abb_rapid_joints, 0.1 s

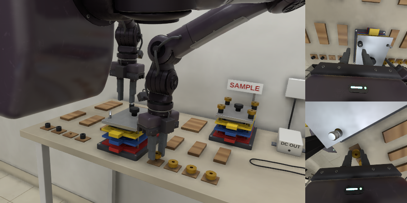R joints 101 30 -125 120 -59 -7 -72, 354 -116 29, 0 0 -100, 93 -38 0, 25. L joints 108 21 -114 99 -70 14 -14, 472 67 132, 0 0 -100, -2 -100 0, 36. Torso joints 742. Base. Camera -201 -371 354, 86 43 -28, 46 -89 6
T_ROB_R: MoveAbsJ [100.6,29.9,-125.4,120.4,-59.2,-6.7,-71.9], vmax, fine, tool0;
T_ROB_R: g_MoveTo 25.2;
T_ROB_L: MoveAbsJ [107.9,21.1,-113.8,98.7,-70.4,13.6,-14.5], vmax, fine, tool0;
T_ROB_L: g_MoveTo 35.9;
Set_torso [742.1];
Set_base [0.0,0.0,0.0];

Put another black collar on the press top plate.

T_ROB_R: MoveAbsJ [104.5,30.5,-122.4,122.4,-62.4,-2.5,-70.0], vmax, fine, tool0;
T_ROB_R: g_MoveTo 0.4;
T_ROB_L: MoveAbsJ [108.5,27.8,-114.0,109.0,-70.4,10.3,-11.2], vmax, fine, tool0;
Set_base [0.2,0.0,0.0];
